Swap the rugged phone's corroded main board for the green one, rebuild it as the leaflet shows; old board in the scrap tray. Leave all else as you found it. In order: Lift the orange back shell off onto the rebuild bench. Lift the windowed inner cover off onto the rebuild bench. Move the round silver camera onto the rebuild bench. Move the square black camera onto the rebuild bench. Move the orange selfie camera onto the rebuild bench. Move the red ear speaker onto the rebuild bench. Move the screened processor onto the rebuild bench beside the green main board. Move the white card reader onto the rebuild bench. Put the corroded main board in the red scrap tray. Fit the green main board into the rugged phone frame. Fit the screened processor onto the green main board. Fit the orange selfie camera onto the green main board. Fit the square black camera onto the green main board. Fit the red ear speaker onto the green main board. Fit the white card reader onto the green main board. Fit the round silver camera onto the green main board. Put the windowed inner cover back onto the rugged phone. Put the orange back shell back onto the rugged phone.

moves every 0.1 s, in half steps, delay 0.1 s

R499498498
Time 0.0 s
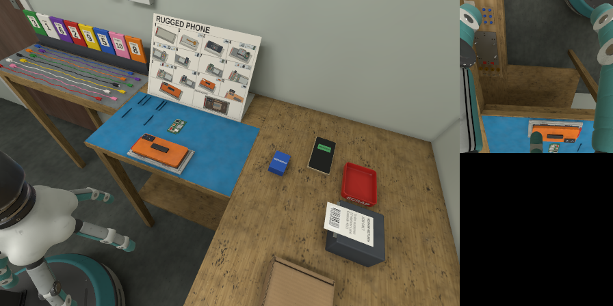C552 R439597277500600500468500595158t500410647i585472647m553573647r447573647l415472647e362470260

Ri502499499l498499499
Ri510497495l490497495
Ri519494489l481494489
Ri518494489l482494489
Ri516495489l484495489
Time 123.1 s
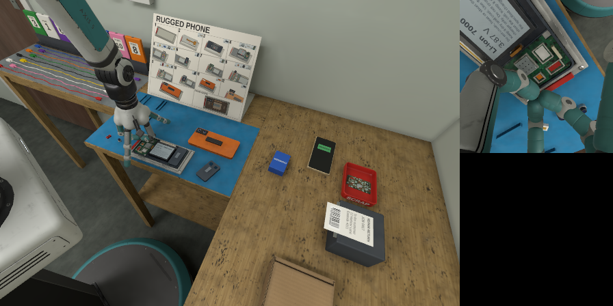C552 R432639375500600500409500542003t500491633i607465634m506507633r493508633l397467638e421484335

R484498513
R471500527
R461502537
R452502541
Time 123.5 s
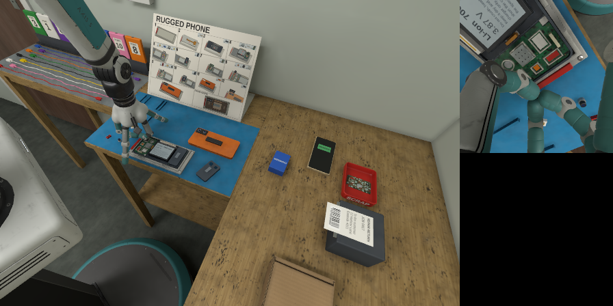C552 R430639377500600500409500542003t500491633i607465634m506507633r493508633l398467638e419484336

R447502541
R443502537
R440504532
R439504526
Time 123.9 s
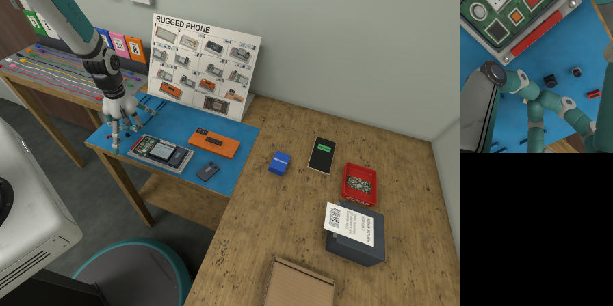C552 R418640388500600500409500542003t500491633i607465634m506507633r493508633l398467638e413487341

R442508519
R458518511
R476526506
R491524500
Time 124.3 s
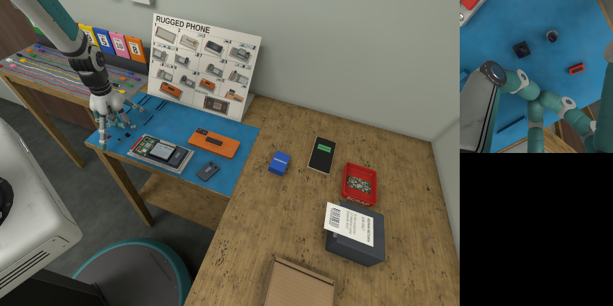C552 R406643392500600500409500542003t500491633i607465634m506507633r493508633l398467638e406490344

R497514499
R501504497
hold
hold
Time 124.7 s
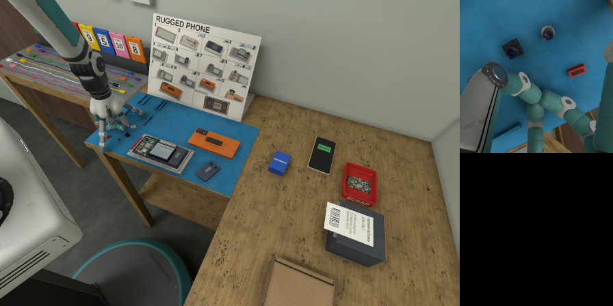C552 R405646393500600500409500542001t500494630i607465634m506507632r493507633l398467638e406493346

Rt500499501m498500499l498499498
Rt500495501i502499498m501503499r500502499
Rt500491502i504499496m503506500r498505500l491497492
Rt500490502m504507500r497506500l491497493
Rt500491503l491497492
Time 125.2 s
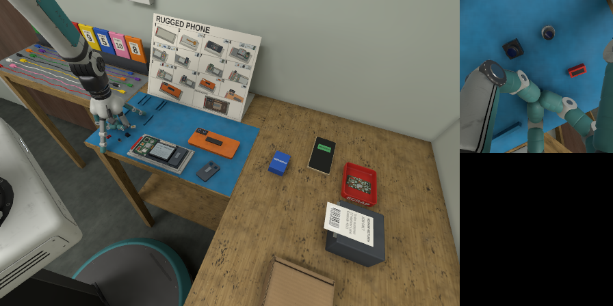C552 R405647393500600500409500542005t500491630i607465634m507509632r493509632l398467639e406493346

Rt500492503i502499498r498503500l495499496
Rt500493503l496499496
Ri503499497l497499497
R501498497t500495504l496499497
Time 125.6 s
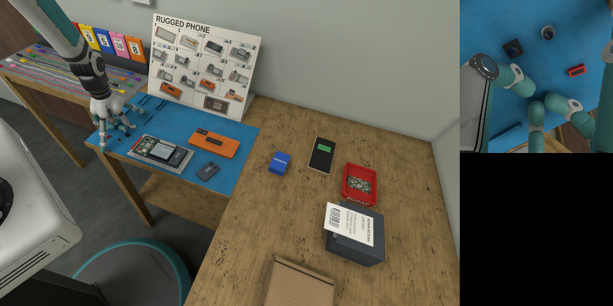C552 R405646393500600500409500542018t500483631i607465635m510514632r490513633l393465634e406493346

R501490497l498499498
R502480499t500501501l496499497
R505470504t500503499l496499496
R504474507t500504498
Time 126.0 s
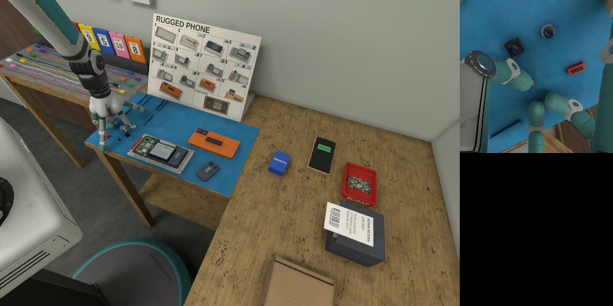C552 R405645393500600500409500542021t500479634i606465635m510514632r490514633l391465632e406492345

hold
hold
Rl498499498
hold
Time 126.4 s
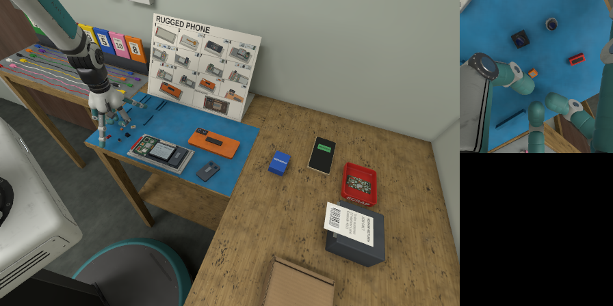C552 R406642394500600500409500542018t500483632i606465635m510514632r490514633l391465632e406490344

R501498497500502500500t500503500i507498494m498498500r502498500l497499497
R503496496500510500500t500503498i506498494m498498498r502497498
R503496494500524500500t500501500i506498494m499499500r501499500
R503496494500540500500t500501499m499499499r501499499l497499497
R505498493500554500500t500505497i498501502m497496497r503496497l499500499
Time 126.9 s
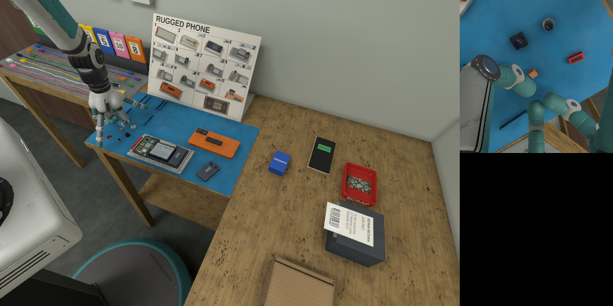C552 R406641394500600500412500547014t500485632i610464632m509512632r491512632l390465632e406490344

R507498492500566500500t500500501i501500499m500500501r500500501l497499497
R509498491502568499500t500503499i498501502m498498499r502497499l498499498
R507498492502562499500t500498502i502499498m501501502r499502502l496499496
R504498491500548500500
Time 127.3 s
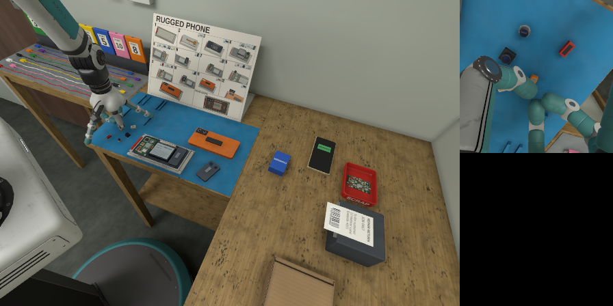C552 R407641393500600500443500582010t500487631i611464631m508511631r492510632l391465633e407489343

R503498494500530500500l496499496
R503498496500516500500t500499501l498499498
R501498497
hold
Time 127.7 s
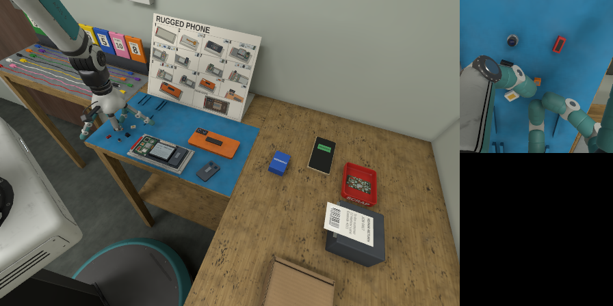C552 R408641392500600500466500594012t500486632i612463629m508511632r492512632l391465632e407489343

Rl496499496
hold
R501502497
R501508497500496500500
R499516498500494500500
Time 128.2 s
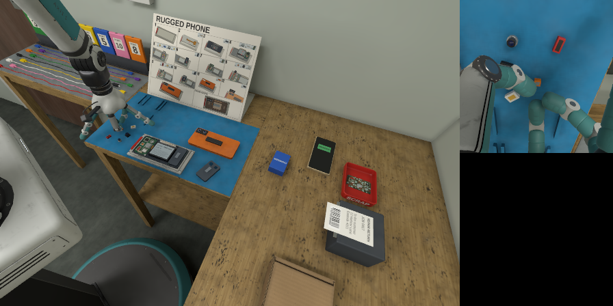C552 R408642392500600500466500594012t500486632i612463629m508511632r492512632l390465632e407489343

R499520498
R500520496500498500500
R501514497
R501508497
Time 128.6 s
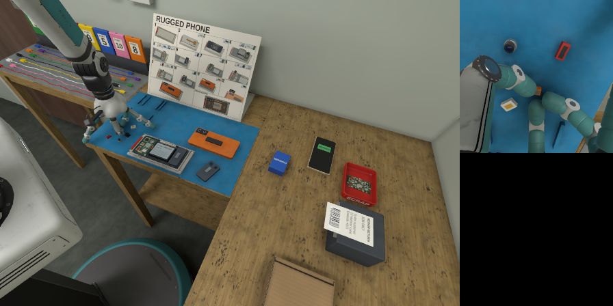C552 R408646392500600500463500593012t500486632i612463629m508511632r492512632l390465632e407492346

hold
R499498498
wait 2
Rt500503500m498498500r502497500
Rt500505500m497497500r503496500
Rm497496500
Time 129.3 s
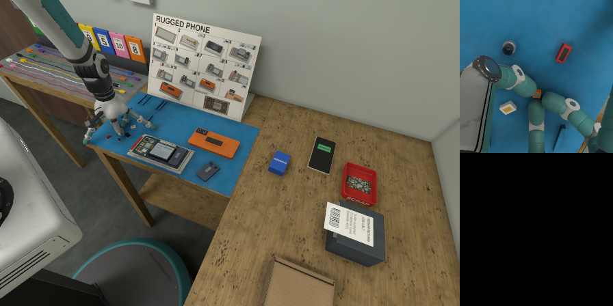C552 R408647392500600500463500593012t500486632i612463629m508511632r492511633l390465632e407493346

Rt500505500m497496500r503496500
Rt500503500m497496500r504495500
Rt500501499i500500501m499499498r501499498l497499497
Rt500502497i496501503m498498497r502498497l500499499
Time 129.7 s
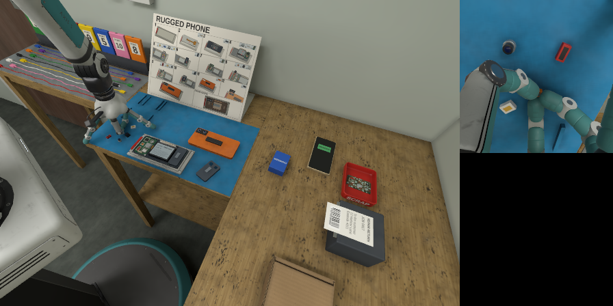C552 R408647392500600500463500593004t500491633i612463629m507509634r493508634l390465632e407493346

Ri494502505l501500501
R501496497l502500502
R501488497i498501501m498499498r502499498
R501478497i501500499l501501501
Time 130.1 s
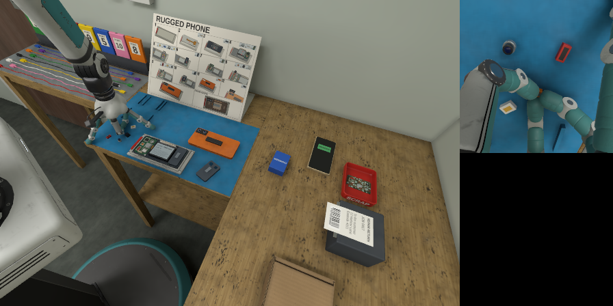C552 R408647392500600500463500593005t500490632i605466636m507508633r493508633l393465634e407493346

R500468496
R500470496
R499484498
hold
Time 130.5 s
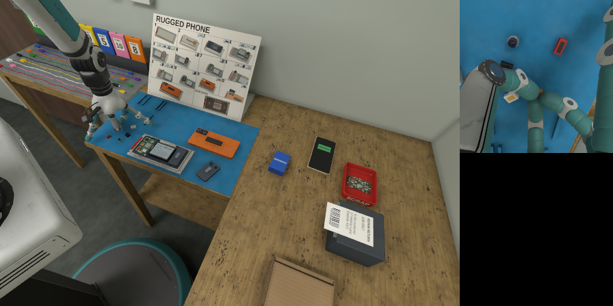C552 R408642392500600500463500593005t500491632i602467638m507509632r493508633l394466635e407489343

hold
hold
R505490493
R515482485500498500500
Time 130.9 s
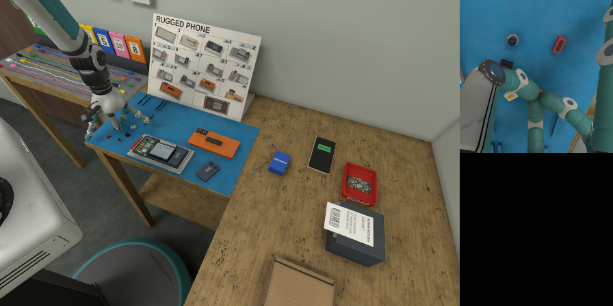C552 R408641392500600500463500593005t500491632i602467639m507509632r493508633l394466635e407489343

R534482471502496499500
R555488455502494499500
R569492446502492499500
R573496441500492500500
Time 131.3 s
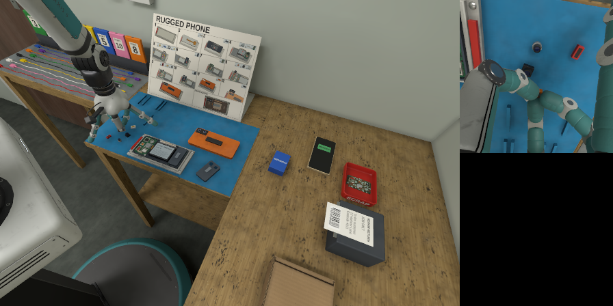C552 R415638386500600500461500592005t500491632i602467639m507509632r493508633l394466635e411485339

R569500443499492498500m497499498r502499499l501500501
R563504448501494497500
R544510463501496497500
R525512478
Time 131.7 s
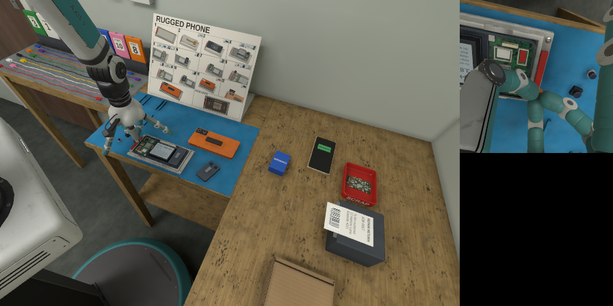C552 R430639375501600501456499590005t500491632i602467639m507509632r493508633l394466636e420483334

R509508491500498500500
hold
hold
hold
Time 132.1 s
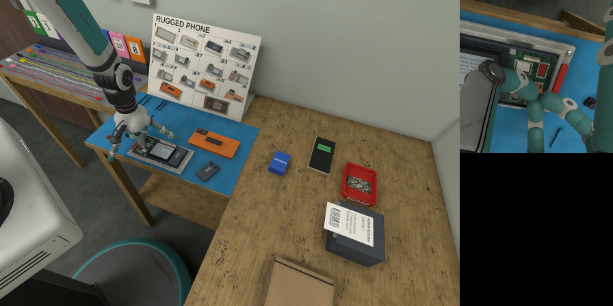C552 R433641372501600501454500589005t500491632i602467639m507509632r493508633l395466636e422484335

R502504499500498500500
R502510499498498501500
R502510499
R499508498
